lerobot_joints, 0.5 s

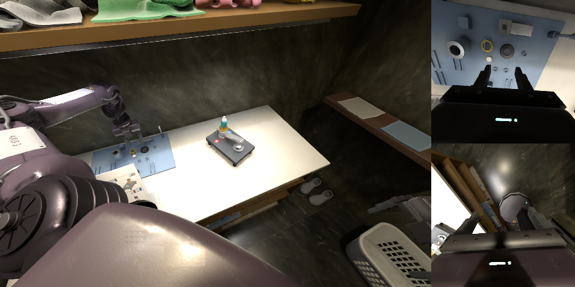R joints 157 66 -143 131 -84 23 -156, 355 -300 295, 0 0 -100, -87 -50 0, 110. L joints 109 87 -127 69 -73 8 -54, 354 644 112, 0 -1 -100, 80 -60 0, 53. Torso joints 818. Base. Camera 122 39 685, 56 31 -77, 48 -88 0
{"right_j1.pos": 157.0, "right_j2.pos": 66.3, "right_j3.pos": -143.5, "right_j4.pos": 130.9, "right_j5.pos": -83.6, "right_j6.pos": 23.5, "right_j7.pos": -155.8, "right_grip.pos": 100, "left_j1.pos": 108.7, "left_j2.pos": 86.9, "left_j3.pos": -127.3, "left_j4.pos": 68.7, "left_j5.pos": -73.0, "left_j6.pos": 7.9, "left_j7.pos": -54.3, "left_grip.pos": 49, "t1.pos": 818.1, "forward.pos": 0.0, "left.pos": 0.0, "turn_left.pos": 0.0}

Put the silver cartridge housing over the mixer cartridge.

{"right_j1.pos": 156.9, "right_j2.pos": 66.3, "right_j3.pos": -143.6, "right_j4.pos": 130.8, "right_j5.pos": -83.5, "right_j6.pos": 23.4, "right_j7.pos": -156.0, "right_grip.pos": 100, "left_j1.pos": 103.3, "left_j2.pos": 90.3, "left_j3.pos": -128.5, "left_j4.pos": 54.5, "left_j5.pos": -68.9, "left_j6.pos": 14.2, "left_j7.pos": -73.1, "left_grip.pos": 49, "t1.pos": 818.1, "forward.pos": 0.1, "left.pos": 0.0, "turn_left.pos": 0.0}
